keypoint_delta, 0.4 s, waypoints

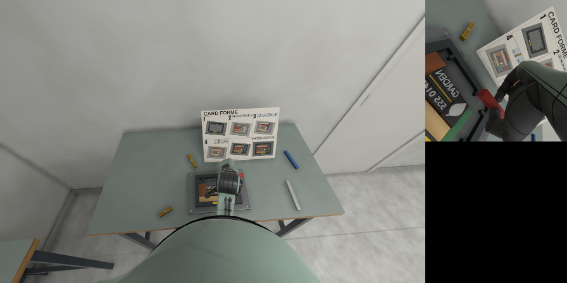R 84 735 386, 34 93 9, -24 0 97, 4, tips 23 39 129, 25 69 131, 9 54 76, -13 52 67. Base. Head 10 50. Camera 826, 0 77 64, 100 0 0

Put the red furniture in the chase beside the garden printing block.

R436522524517489461525495453t501507497i501494497m500500500r500500500 B500500500
